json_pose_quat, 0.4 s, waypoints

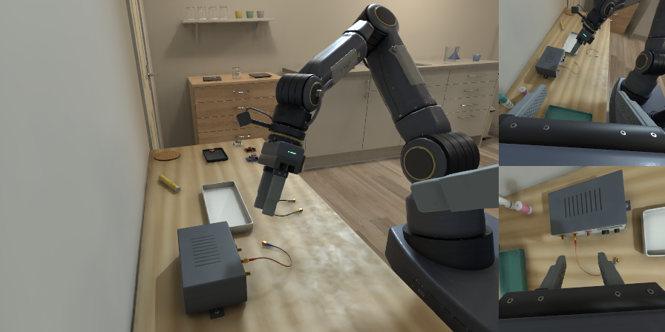R 430 -231 128, 41 26 -87, -5 -95 -30, 50. L 376 111 332, 2 -83 -56, -99 -8 8, 110. Camera 606 258 431, -27 -88 -39, -95 30 -3
{"right": {"position": [0.430, -0.231, 0.128], "rotation": [0.144, -0.966, 0.057, -0.205], "gripper": 0.050}, "left": {"position": [0.376, 0.111, 0.332], "rotation": [0.345, 0.661, -0.585, 0.320], "gripper": 0.110}}

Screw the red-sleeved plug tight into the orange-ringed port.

{"right": {"position": [0.411, -0.247, 0.165], "rotation": [0.088, -0.977, 0.045, -0.191], "gripper": 0.055}, "left": {"position": [0.376, 0.112, 0.332], "rotation": [0.344, 0.661, -0.585, 0.320]}}
